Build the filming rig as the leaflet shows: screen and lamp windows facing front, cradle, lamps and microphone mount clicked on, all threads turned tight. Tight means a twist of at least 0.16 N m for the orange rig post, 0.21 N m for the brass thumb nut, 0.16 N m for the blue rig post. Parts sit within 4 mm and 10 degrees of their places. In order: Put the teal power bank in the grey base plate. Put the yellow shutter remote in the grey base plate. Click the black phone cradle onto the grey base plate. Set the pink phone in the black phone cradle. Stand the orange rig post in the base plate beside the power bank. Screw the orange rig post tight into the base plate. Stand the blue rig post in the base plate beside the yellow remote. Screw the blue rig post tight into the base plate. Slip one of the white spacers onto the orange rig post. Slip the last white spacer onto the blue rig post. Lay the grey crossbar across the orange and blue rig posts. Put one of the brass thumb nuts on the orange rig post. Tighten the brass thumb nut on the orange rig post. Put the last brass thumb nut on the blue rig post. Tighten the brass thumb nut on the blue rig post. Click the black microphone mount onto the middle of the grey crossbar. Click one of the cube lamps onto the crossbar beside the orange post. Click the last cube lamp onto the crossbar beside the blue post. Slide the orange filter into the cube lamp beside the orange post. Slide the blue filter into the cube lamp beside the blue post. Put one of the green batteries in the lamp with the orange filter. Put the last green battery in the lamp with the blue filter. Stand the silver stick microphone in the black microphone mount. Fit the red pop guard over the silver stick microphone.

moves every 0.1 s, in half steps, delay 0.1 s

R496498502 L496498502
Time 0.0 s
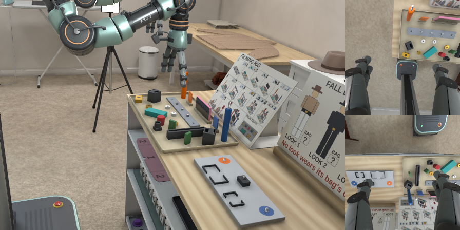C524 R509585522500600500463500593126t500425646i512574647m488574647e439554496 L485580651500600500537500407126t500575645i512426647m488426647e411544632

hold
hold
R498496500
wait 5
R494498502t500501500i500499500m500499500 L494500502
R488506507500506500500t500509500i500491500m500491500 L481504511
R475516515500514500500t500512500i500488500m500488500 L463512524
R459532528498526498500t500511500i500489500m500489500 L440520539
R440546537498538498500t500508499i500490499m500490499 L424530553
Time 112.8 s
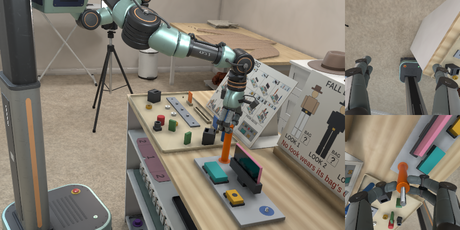C524 R558626513500600500427500431017t500483629i512517631m488516630e481547505 L465605716500600500562500421126t500575645i512426647m488426647e404573672

R498496501502566499500t500499500i500501500m500501500
R498496501502534499500t500497500i500503500m500503500
R498496499500502500500t500496500i500504500m500504500
R496498499500468500500
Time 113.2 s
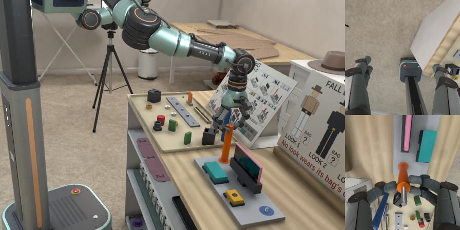C524 R559626513500600501411500454022t500480629i512519631m488519631e482547505 L465605716500600500562500421126t500575645i512426647m488426647e404573672

R494498502500440500500
R494498502500412500500
R494498502499394498500
R494498500499390498500
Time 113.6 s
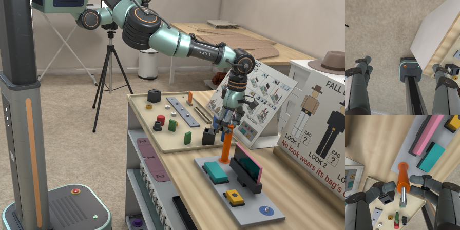C524 R558627513500600500462501407026t500478629i512521631m488521631e481547505 L465605716500600500562500421126t500575645i512426647m488426647e404573672

R494496500500390500500
R496496499500388500500
R496496499500388500500
R496496499500388500500
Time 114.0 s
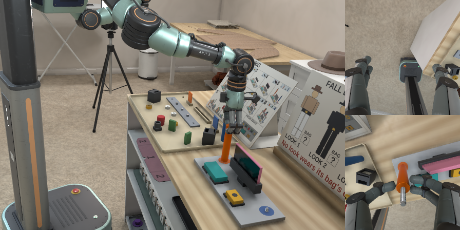C524 R558627513500600500543500410026t500478629i512521631m488521631e481547504 L465605716500600500562500421126t500575645i512426647m488426647e404573672

R496496499500388500500
R496498499500386500500
R496498499500388500500
R496496499500388500500
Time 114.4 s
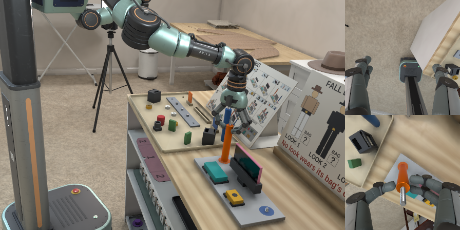C524 R558627513499600500592501462026t500478629i512521631m488521631e481547505 L465605716500600500562500421126t500575645i512426647m488426647e404573672

R496496499499388498500
R498496499502388499500
R498496499500386500500
R498498499500388500500
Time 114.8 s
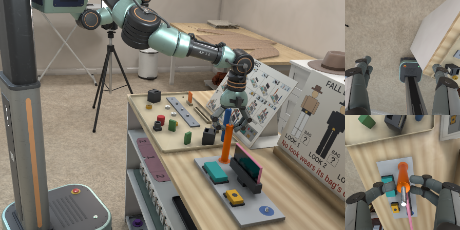C524 R558626512500600500591500542026t500478629i512521631m488521631e481547504 L465605716500600500562500421126t500575645i512426647m488426647e404573672

R498498499500386500500
R498496499500388500500
R498496499500388500500
R498496501500386500500
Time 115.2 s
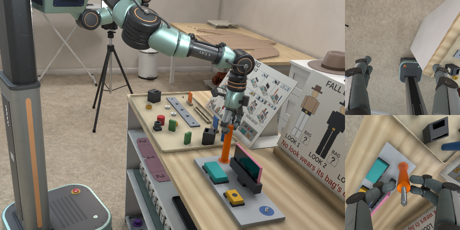C524 R558627512500600500519500598026t500478629i512521631m488521631e481547505 L465605716500600500562500421126t500575645i512426647m488426647e404573672

R498498501500388500500
R498498501500386500500
R496496501500388500500
R496496501502388499500
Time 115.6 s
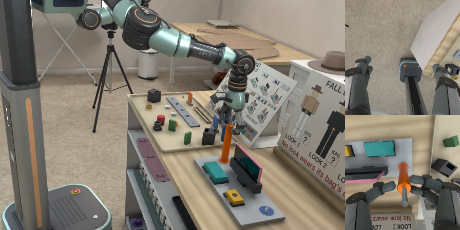C524 R558627512500600500439500579026t500478629i512521631m488521631e482547505 L465605716500600500562500421126t500575645i512426647m488426647e404573672

R498496501502388499500
R499496502500390500500t500506500i500495500m500496500
R497498503499408498500m500495500
R496498501499432498500t500506500i500495500m500495500
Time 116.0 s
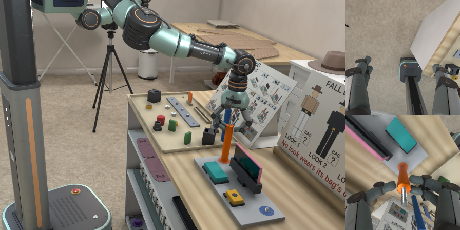C524 R559627512500600500403500524019t500482629i512518631m488518631e482547505 L465605716500600500562500421126t500575645i512426647m488426647e404573672

R496496501500462500500t500499500i500495500m500498500
R496496501500486500500t500503498i500496498m500496498
Rt500509494i500492495m500492495
hold
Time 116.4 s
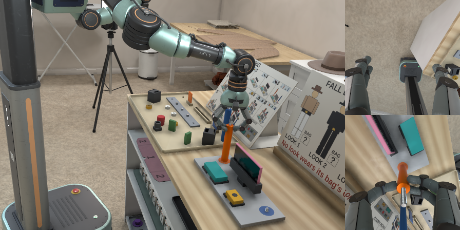C524 R559627513500600500400500507017t500482629i512516631m488517631e482547505 L465605716500600500562500421126t500575645i512426647m488426647e404573672

R498496499500504500500i500493496m500493496
R498496499500526500500t500509495i500492496m500492496
R498496499499554498500
R498496499499584498500
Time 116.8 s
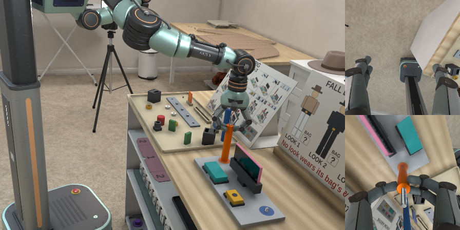C524 R559627512500600500403500526017t500483629i512516631m488517630e482547505 L465605716500600500562500421126t500575645i512426647m488426647e404573672

R498496499500604500500
R498496499500612500500t500510495i500490496m500490496
R496496499499612498500t500512493i500489494m500488495
R496496499499614498500t500513493i500488494m500488494
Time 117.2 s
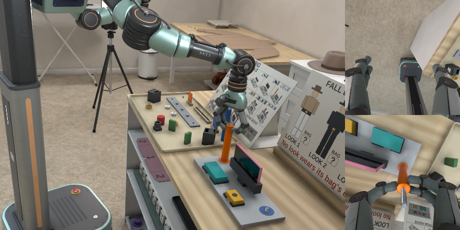C524 R558627512500600500452500588017t500483629i512516631m488517631e481547505 L465605716500600500562500421126t500575645i512426647m488426647e404573672

R496496499500612500500
R496496499500614500500
R496496501498612501500
R496496501498612501500
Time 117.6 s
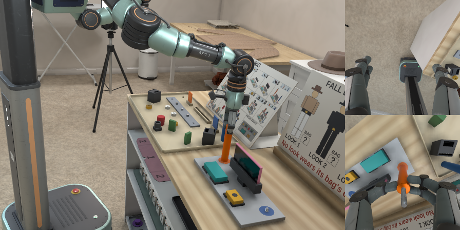C524 R558627512500600500532500595016t500483629i512516631m488517631e481547504 L465605716500600500562500421126t500575645i512426647m488426647e404573672

R496496501500614500500
R498496501499612498500
R498496501500614500500
R498496501500614500500
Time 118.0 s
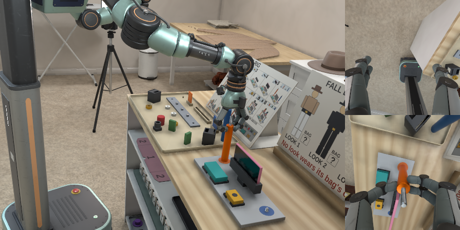C524 R558627513500600500592500539016t500483629i512516631m488517631e481547504 L465605716500600500562500421126t500575645i512426647m488426647e404573672

R498496501498612501500
R498496501498616501500
R498496501500614500500
R498496501500616500500
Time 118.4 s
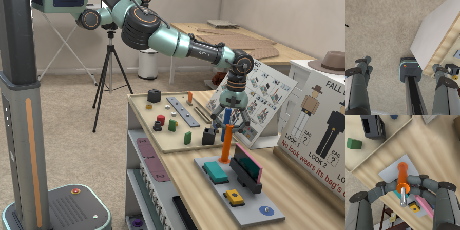C524 R558627513500600500591500458016t500483629i512516631m488517631e481547505 L465605716500600500562500421126t500575645i512426647m488426647e404573672

R498496501500616500500
R498496501500618500500
R498496499500616500500
R498496499500620500500
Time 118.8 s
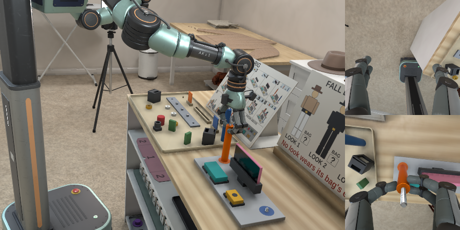C524 R558627513500600500526500403016t500483629i512516631m488517631e481547505 L465605716500600500562500421126t500575645i512426647m488426647e404573672

R498496499500618500500
R498496499500622500500
R498496499500618500500
R498496499500612500500t500509496i500492496m500492497
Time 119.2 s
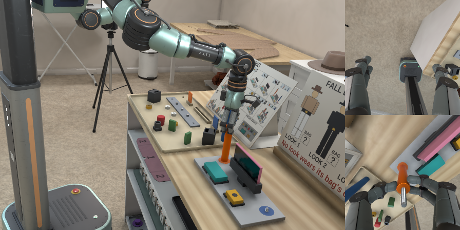C524 R559627513499600500442499419016t500483629i512516631m488517631e482548505 L465605716500600500562500421126t500575645i512426647m488426647e404573672

R498496499500592500500t500502499i500498499m500498499
R498496499499568498500t500499500i500501500m500501500
R498496499501534498500t500497500i500503500m500503500
R496496499502502499500t500496500i500504500m500504500
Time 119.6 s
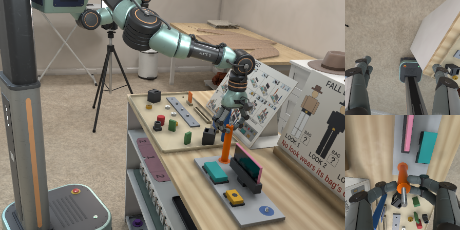C524 R559627513500600500410500457019t500481629i512517631m488518631e482547505 L465605716500600500562500421126t500575645i512426647m488426647e404573672

R496496501500468500500
R497498503500440500500
R497498503500412500500
R494496502500392500500i500501499
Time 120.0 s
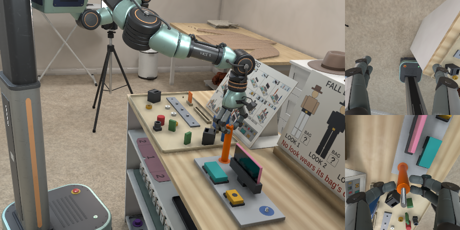C524 R559627513500600500434500425025t500478629i512521631m488521631e482548506 L465605716500600500562500421126t500575645i512426647m488426647e404573672

R494496502500382500500
R494496502500382500500
R494496502502384499500
R496496499502384499500
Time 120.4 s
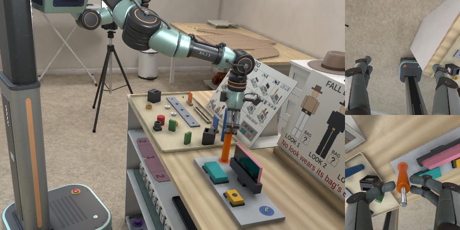C524 R558627513500600500526500403026t500478629i512521630m488521631e482547505 L465605716500600500562500421126t500575645i512426647m488426647e404573672

R495498497500386500500
R494498500500384500500
R494496500500384500500
R496496499500382500500
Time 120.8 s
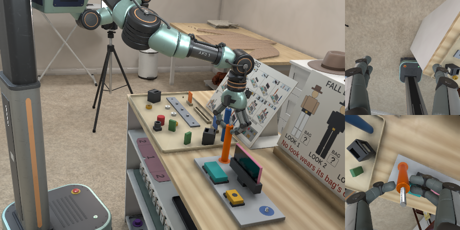C524 R558627513500600500590500457026t500478629i512521630m488521631e481547505 L465605716500600500562500421126t500575645i512426647m488426647e404573672

R496496499500384500500
R498496499500384500500
R497496497500384500500
R498498499502384499500
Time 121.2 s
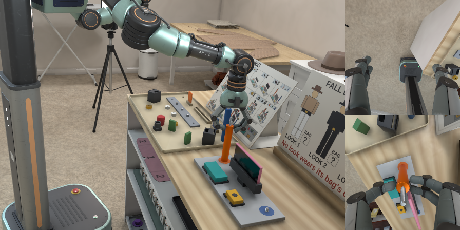C524 R558627512500600500595500530026t500478629i512521630m488521631e481547504 L465605716500600500562500421126t500575645i512426647m488426647e404573672

R498498499500382500500
R498496499500390500500t500505500i500495500m500494499
R496496499500410500500
R498496499500434500500i500495500
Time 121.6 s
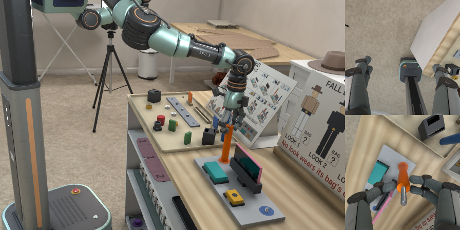C524 R558627512500600500546500589020t500481629i512519631m488518631e481547505 L465605716500600500562500421126t500575645i512426647m488426647e404573672

R498496501500464500500t500500501i500501500m500495500
Rt500501498i500497498m500498499
Rt500507495i500492496m500494497
R496498499t500510493i500490495m500492495
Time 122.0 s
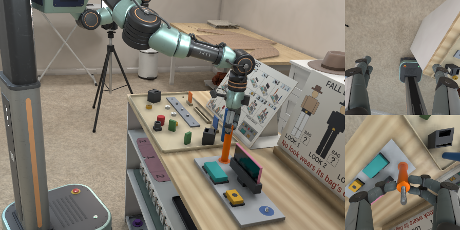C524 R558627512500600500532500595018t500482629i512518630m488516630e482547505 L465605716500600500562500421126t500575645i512426647m488426647e404573672

Rt500508496i500492497m500494497
Rt500509496i500491497m500493497
R495496497
Rt500509495i500490496m500492496
R493498498t500510494i500489495m500491495
Rt500511493i500488494m500489494
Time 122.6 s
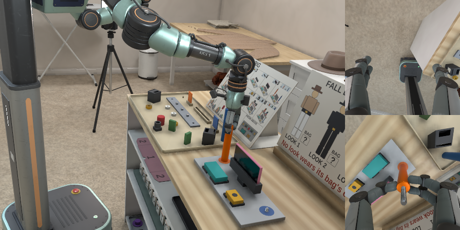C524 R558627512500600500532500595017t500483629i512518630m488516631e481547505 L465605716500600500562500421126t500575645i512426647m488426647e404573672

Rt500512493i500487494
Rm500488494
R495498497500516500500t500518488i500482490m500483490
R493498498500540500500t500519487i500481490
R493498498498568499500t500520487i500480490m500482490
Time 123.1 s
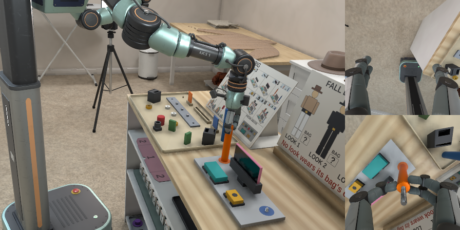C524 R558627512500600501540499592016t500483629i512518630m488516630e481547504 L465605716500600500562500421126t500575645i512426647m488426647e404573672

R493498498498590501500m500481489
R493498498500602500500
R493498498500606500500i500480489
R493498498498606501500
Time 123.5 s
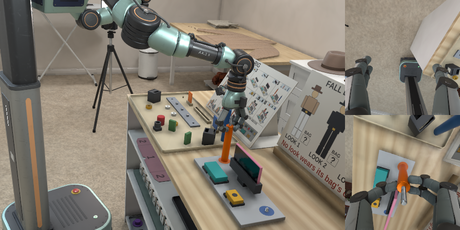C524 R558627512501600501588499548016t500483629i512518631m488516631e481546504 L465605716500600500562500421126t500575645i512426647m488426647e404573672

R493498498498606501500
R493498498498606501500
R493498498500608500500
R493498498500604500500
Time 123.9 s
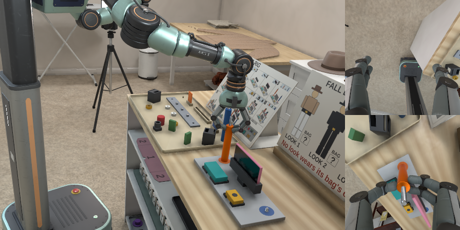C524 R558627512501600500596499473016t500483629i512518631m488516631e481546503 L465605716500600500562500421126t500575645i512426647m488426647e404573672

R495498497500604500500
R495498497500592500500
R495498497500574500500
R495498497500564500500
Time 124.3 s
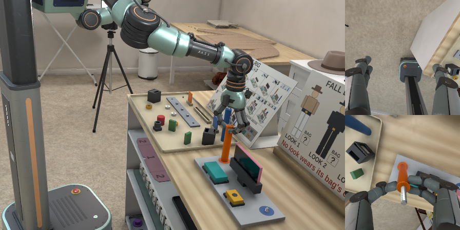C524 R558627513501600500557499418016t500483629i512518631m488516631e481546503 L465605716500600500562500421126t500575645i512426647m488426647e404573672

R495498497500560500500
R495498497500554500500
R495498497500544500500
R495498495500530500500
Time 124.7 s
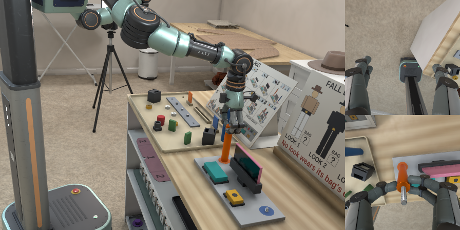C524 R558627513501600499521499402016t500483629i512517631m488516631e481546504 L465605716500600500562500421126t500575645i512426647m488426647e404573672

hold
hold
R496496499500500500500
hold
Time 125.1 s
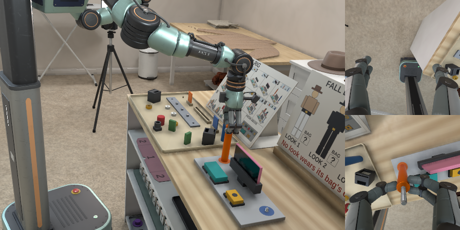C524 R558627513501600499513499401016t500483629i512517631m488516631e481546504 L465605716500600500562500421126t500575645i512426647m488426647e404573672

hold
hold
hold
R496496501500500500500
hold
